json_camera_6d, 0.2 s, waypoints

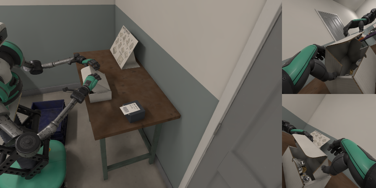R -317 -77 1203, 11 5 99, 28 -96 2, 54, tips 15 14 125, 21 84 125, 4 81 125, -13 79 121, -27 81 109. L -368 -177 1405, 57 82 -2, -55 40 73, 60, tips 16 -11 125, 21 -85 125, 4 -85 126, -13 -86 121, -28 -87 110. Base. Camera 1771, 8 -78 -63
{"right": {"position": [-0.317, -0.077, 1.203], "rotation": [-0.952, -0.280, 0.120, 0.284, -0.959, 0.017], "gripper": 0.054, "thumb": [0.015, 0.014, 0.125], "index": [0.021, 0.084, 0.125], "middle": [0.004, 0.081, 0.125], "ring": [-0.013, 0.079, 0.121], "little": [-0.027, 0.081, 0.109]}, "left": {"position": [-0.368, -0.177, 1.405], "rotation": [-0.610, 0.406, -0.681, -0.549, 0.404, 0.732], "gripper": 0.060, "thumb": [0.016, -0.011, 0.125], "index": [0.021, -0.085, 0.125], "middle": [0.004, -0.085, 0.126], "ring": [-0.013, -0.086, 0.121], "little": [-0.028, -0.087, 0.110]}, "base": [0.000, 0.000, 0.000]}

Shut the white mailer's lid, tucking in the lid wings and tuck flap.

{"right": {"position": [-0.324, -0.087, 1.189], "rotation": [-0.931, -0.333, 0.146, 0.345, -0.937, 0.062], "gripper": 0.062, "thumb": [0.015, 0.008, 0.124], "index": [0.021, 0.085, 0.125], "middle": [0.004, 0.085, 0.126], "ring": [-0.013, 0.085, 0.121], "little": [-0.027, 0.085, 0.109]}, "left": {"position": [-0.364, -0.173, 1.409], "rotation": [-0.609, 0.407, -0.681, -0.550, 0.402, 0.732], "gripper": 0.060, "thumb": [0.015, -0.008, 0.124], "index": [0.021, -0.083, 0.125], "middle": [0.004, -0.086, 0.126], "ring": [-0.013, -0.086, 0.121], "little": [-0.028, -0.087, 0.109]}, "base": [0.000, 0.000, 0.000]}
